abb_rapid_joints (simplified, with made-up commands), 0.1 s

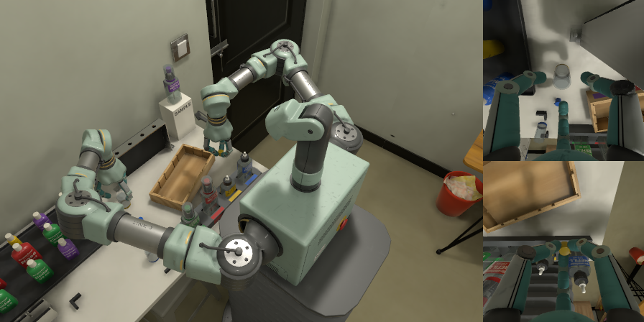R joints 99 34 -95 120 -117 105 -6, 413 -120 1037, 0 0 -100, -51 -86 0, 12, tips 0 -12 146, 13 8 147, -12 7 146. L joints 98 28 -109 75 -107 91 -40, 594 188 980, 0 0 -100, 53 -85 0, 62, tips 0 39 147, 34 -20 147, -34 -20 147. Torso joints 417. Base. Camera -177 450 1958, 42 -49 -77, -77 -64 -2
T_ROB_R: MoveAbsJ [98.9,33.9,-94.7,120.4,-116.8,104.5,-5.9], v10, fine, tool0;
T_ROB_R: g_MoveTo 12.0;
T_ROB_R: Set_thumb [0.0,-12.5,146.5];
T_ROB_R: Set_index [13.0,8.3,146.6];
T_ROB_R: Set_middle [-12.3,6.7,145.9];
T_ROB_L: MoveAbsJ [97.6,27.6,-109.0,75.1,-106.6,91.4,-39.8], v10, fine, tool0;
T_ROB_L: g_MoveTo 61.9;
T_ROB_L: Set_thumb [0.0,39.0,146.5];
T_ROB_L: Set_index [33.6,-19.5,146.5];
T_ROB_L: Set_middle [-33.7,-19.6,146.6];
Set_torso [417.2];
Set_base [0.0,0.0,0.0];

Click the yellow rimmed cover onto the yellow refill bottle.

T_ROB_R: MoveAbsJ [96.6,31.0,-88.8,124.6,-118.6,110.4,28.2], v300, fine, tool0;
T_ROB_R: g_MoveTo 0.5;
T_ROB_R: Set_thumb [0.0,-0.3,140.3];
T_ROB_R: Set_index [-3.7,-2.7,136.6];
T_ROB_R: Set_middle [2.1,-0.7,137.7];
T_ROB_L: g_MoveTo 62.1;
T_ROB_L: Set_thumb [0.0,39.1,146.5];
T_ROB_L: Set_index [33.7,-19.6,146.5];
T_ROB_L: Set_middle [-33.7,-19.7,146.5];
